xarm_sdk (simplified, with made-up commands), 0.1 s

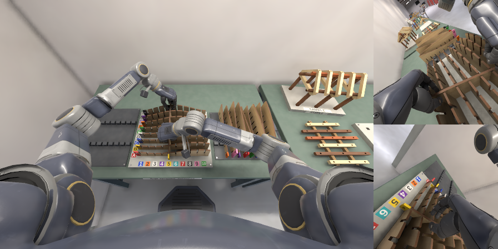R 377 90 102, 25 0 -97, 0 100 0, 15, tips 15 32 125, 24 62 125, 6 62 125, -10 40 65, -21 40 59. L 559 94 125, -7 1 -100, -1 100 1, 4, tips 16 -34 124, 17 -60 126, 6 -44 68, -10 -41 59, -21 -40 54. Base. Head 0 57. Camera 104 1 664, 54 0 -84, 0 -100 0
right.set_servo_cartesian([376.7, 90.4, 101.6, 179.8, 14.8, -180.0])
right.set_gripper_position(133)
right.move_thumb(15.3, 31.8, 124.6)
right.move_index(23.8, 61.7, 125.3)
right.move_middle(6.4, 61.8, 125.3)
right.move_ring(-9.6, 39.6, 65.1)
right.move_little(-21.2, 39.8, 59.2)
left.set_servo_cartesian([558.6, 93.7, 125.2, 179.1, -3.9, -179.1])
left.set_gripper_position(31)
left.move_thumb(16.1, -33.6, 124.3)
left.move_index(16.8, -60.2, 125.5)
left.move_middle(6.4, -44.1, 68.3)
left.move_ring(-9.9, -41.0, 59.4)
left.move_little(-21.4, -39.6, 54.2)
base.move(0.0, 0.0, 0.0)
head.move(0.1, 57.3)

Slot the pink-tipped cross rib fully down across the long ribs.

right.set_servo_cartesian([376.9, 90.4, 101.3, 179.8, 14.8, -180.0])
right.set_gripper_position(141)
right.move_thumb(15.4, 31.8, 124.7)
right.move_index(23.7, 61.6, 125.6)
right.move_middle(6.4, 61.6, 125.4)
right.move_little(-21.1, 38.9, 59.4)
left.set_servo_cartesian([558.9, 93.6, 125.1, 179.2, -3.9, -179.1])
left.set_gripper_position(39)
left.move_thumb(15.2, -32.9, 124.3)
left.move_index(16.6, -60.4, 125.5)
left.move_middle(6.4, -44.5, 70.3)
left.move_ring(-9.9, -40.6, 64.0)
left.move_little(-21.5, -39.3, 56.1)
base.move(0.2, -0.1, 0.0)
